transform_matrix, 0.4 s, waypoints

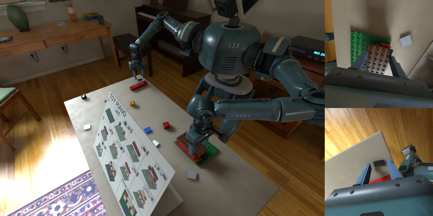R 210 -518 26, 1 0 -100, -90 43 -1, 46. L 477 144 59, 1 0 -100, 98 -19 1, 63. Base. Camera 854 310 633, -54 -52 -66, -67 75 -4
right matrix: -0.429 -0.903 0.005 0.210 -0.903 0.429 -0.003 -0.518 0.000 -0.006 -1.000 0.026; gripper: 0.046
left matrix: 0.195 0.981 0.007 0.477 0.981 -0.195 -0.002 0.144 -0.001 0.008 -1.000 0.059; gripper: 0.063
base: 0.000 0.000 0.000

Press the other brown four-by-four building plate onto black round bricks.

right matrix: -0.429 -0.903 0.003 0.211 -0.903 0.429 -0.003 -0.518 0.001 -0.004 -1.000 0.026
left matrix: 0.195 0.981 -0.004 0.476 0.981 -0.195 0.003 0.144 0.003 -0.005 -1.000 0.059; gripper: 0.078
